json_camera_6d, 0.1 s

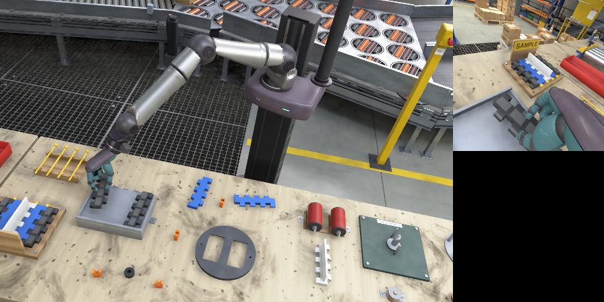R -421 123 1374, 0 90 43, -93 16 -33, 10, tips 15 29 124, 16 64 126, 6 45 63, -10 43 56, -22 42 51. Base. Camera 1163, 11 -72 -68
{"arm": {"position": [-0.421, 0.123, 1.374], "rotation": [0.362, 0.401, -0.841, -0.932, 0.159, -0.325], "gripper": 0.010, "thumb": [0.015, 0.029, 0.124], "index": [0.016, 0.064, 0.126], "middle": [0.006, 0.045, 0.063], "ring": [-0.010, 0.043, 0.056], "little": [-0.022, 0.042, 0.051]}, "base": [0.000, 0.000, 0.000]}

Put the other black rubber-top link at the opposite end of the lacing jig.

{"arm": {"position": [-0.436, 0.142, 1.362], "rotation": [0.210, 0.427, -0.880, -0.976, 0.031, -0.218], "gripper": 0.000, "thumb": [0.017, 0.041, 0.121], "index": [0.017, 0.052, 0.122], "middle": [0.006, 0.045, 0.063], "ring": [-0.010, 0.043, 0.057], "little": [-0.021, 0.042, 0.051]}, "base": [0.000, 0.000, 0.000]}
